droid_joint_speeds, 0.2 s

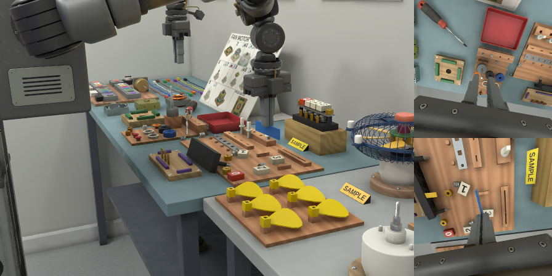R joints 106 5 -117 84 -66 18 -110, 563 -74 960, 0 0 -100, 99 16 0, 2. L joints 132 48 -125 120 -74 22 -19, 450 350 1074, 0 0 -100, 8 -100 0, 17. Torso joints 748. Base. Camera 69 -1175 1274, 28 92 -28, 95 -30 -3

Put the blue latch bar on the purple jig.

[0.05, 0.07, 0.35, 1.01, -0.11, -0.38, 0.95, 1.00, 0.00, 0.00, 0.00, 0.00, 0.00, 0.00, 0.00, 0.85, 0.000, 0.000, 0.000, 0.00]
